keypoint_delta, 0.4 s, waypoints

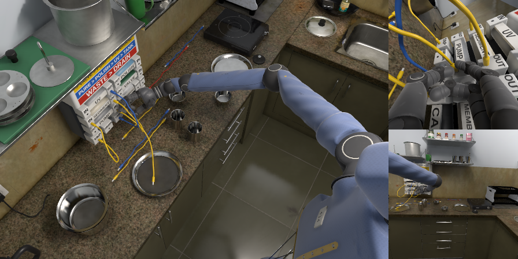R -348 1309 985, -89 19 -42, -33 -89 30, 0, tips 0 -9 170, 15 12 176, -15 -25 119. Base. Camera 1502, 0 83 55, 100 0 0

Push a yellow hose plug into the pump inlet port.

R497500501500500502500500502t500487500i500512499m500500500 B500500500
